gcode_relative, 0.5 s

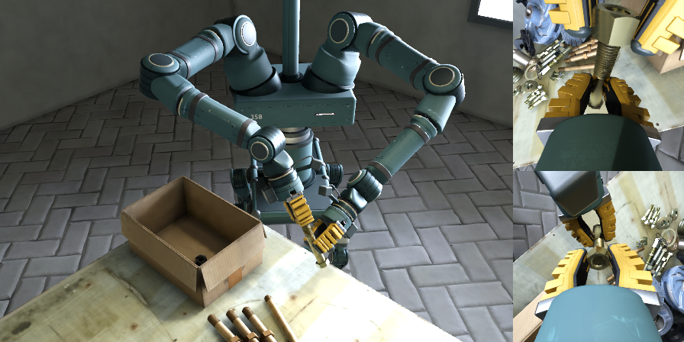R 636 -28 187, 31 39 -87, 88 23 42, 28. L 659 5 119, 59 -69 -41, -79 -40 -47, 16. Camera 1517 -141 933, -82 1 -57, 3 100 -3

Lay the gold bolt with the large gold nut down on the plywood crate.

T1 G91 G1 X0.0 Y0.0 Z0.3 A-5.6 B-5.9 C14.0 S44.4
T2 G91 G1 X0.0 Y0.0 Z0.0 A0.0 B0.0 C0.0 S7.1
